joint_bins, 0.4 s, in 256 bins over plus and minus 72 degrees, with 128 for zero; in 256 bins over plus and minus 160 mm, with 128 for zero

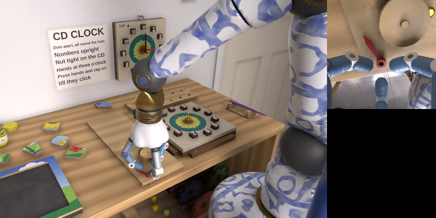R joints -89 12 -47 124 11 49 168, 301 253 27, 0 0 -100, -68 -74 0, 25, tips 0 -21 132, 18 10 132, -18 10 132. Torso joints 379. Base. Camera -166 559 489, 71 -53 -46, -58 -81 3

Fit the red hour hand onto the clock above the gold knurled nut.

131 133 130 130 133 123 123 39 128 126 130 131 130 131 125 130 131 128 128 128 128
